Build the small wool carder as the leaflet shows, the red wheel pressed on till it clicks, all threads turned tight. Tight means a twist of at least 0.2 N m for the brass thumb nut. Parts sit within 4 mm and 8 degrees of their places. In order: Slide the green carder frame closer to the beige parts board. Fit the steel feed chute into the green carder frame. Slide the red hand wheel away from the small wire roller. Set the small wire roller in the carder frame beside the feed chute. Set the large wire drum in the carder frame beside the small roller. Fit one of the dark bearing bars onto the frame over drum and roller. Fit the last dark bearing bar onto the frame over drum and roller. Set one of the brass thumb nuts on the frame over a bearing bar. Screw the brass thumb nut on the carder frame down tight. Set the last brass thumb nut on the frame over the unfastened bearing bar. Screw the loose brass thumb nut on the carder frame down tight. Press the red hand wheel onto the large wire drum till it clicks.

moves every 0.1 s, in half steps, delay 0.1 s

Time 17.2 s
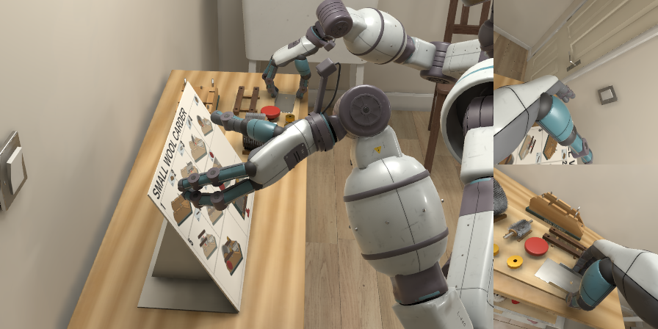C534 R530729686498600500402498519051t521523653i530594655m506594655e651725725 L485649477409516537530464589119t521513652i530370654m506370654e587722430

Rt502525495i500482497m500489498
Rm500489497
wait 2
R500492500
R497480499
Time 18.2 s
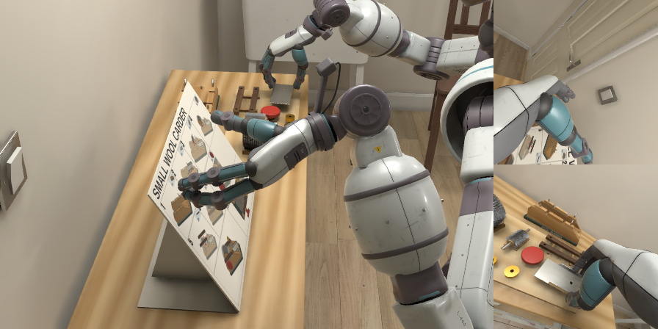C534 R527719686499600500402499518050t522523653i530593655m505593654e646722725 L485649477409516537530464589119t521513652i530370654m506370654e587722430

R436426497500494500500
R428438497498494501500
R420458499498496501500
R411476500498496501500
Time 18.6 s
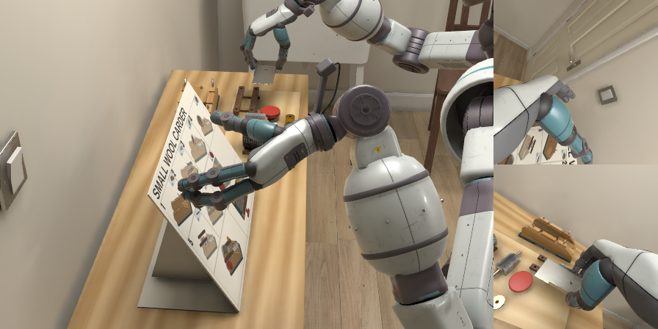C534 R513705686499600499401499514050t522523653i530593655m505593654e629714723 L485649477409516537529464589119t521513652i530370654m506370654e587722430

R403492500498494501500
R398498499
R398502499499496503500
R400504497499494503500e438474465
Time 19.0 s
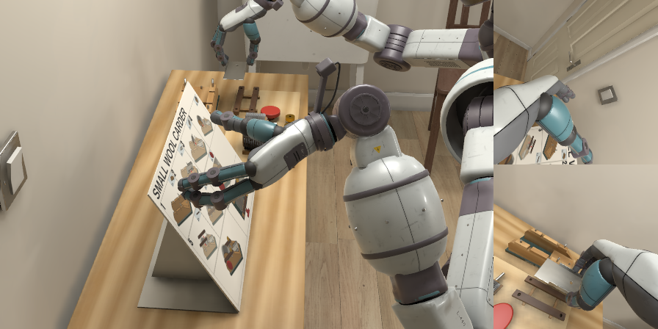C534 R492703685500600498401500511050t522523653i530593655m505593654e613709716 L485649477409516537529464589119t521513652i530370654m506370654e587722430

R406508500
R415508499499496503500
R437510499
R458506499
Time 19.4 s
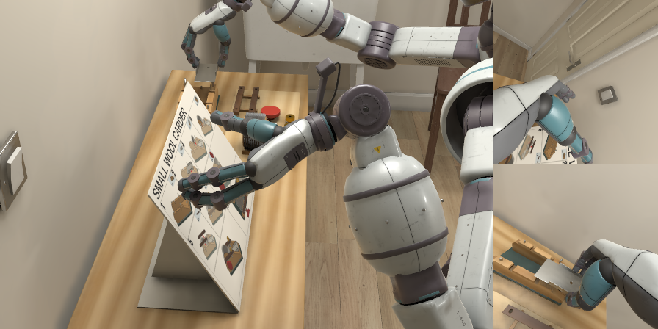C534 R473704685500600497400500507050t522523653i530593655m505593654e599703707 L485649477409516537529464589119t521513652i530370654m506370654e587722430

R481504501
hold
hold
hold
